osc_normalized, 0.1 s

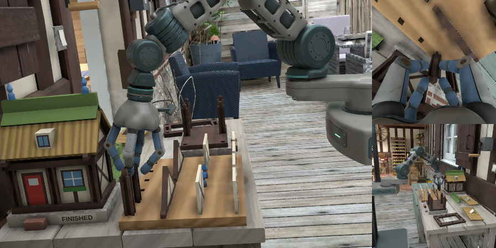R 667 142 115, 22 6 -97, 4 100 7, 38, tips 0 -28 158, 29 0 157, 0 29 158, -28 0 158. Base. Camera 459 1105 460, 7 -96 -25, -99 -5 -10

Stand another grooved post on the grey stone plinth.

[0.000, 0.000, 0.000, 0.000, 0.000, 0.000, 0.55, 0.000, 0.022, 0.000, -0.016, 0.000, 0.000, 0.000, -0.019, 0.000, 0.019, 0.000, 0.000, 0.000, 0.000, 0.000]
